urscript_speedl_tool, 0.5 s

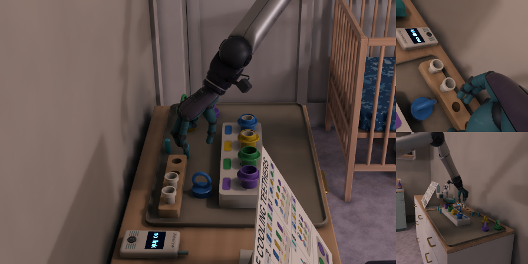R -28 714 1237, 0 100 0, -92 0 -40, 49, tips 15 15 124, 24 79 125, 6 78 125, -10 40 66, -21 39 59. Base. Camera 839, -2 48 87, 100 4 0

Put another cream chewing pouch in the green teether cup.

speedl(in_tool([0.034, 0.127, 0.048, 0.00, 0.01, -0.19]), a=5)
rq_move(126)
set_thumb([0.000, 0.000, 0.000])
set_index([0.000, 0.000, 0.000])
set_middle([0.000, 0.000, 0.000])
set_ring([0.000, 0.000, 0.000])
set_little([0.000, 0.000, 0.000])
set_base([0.000, 0.000, 0.000])
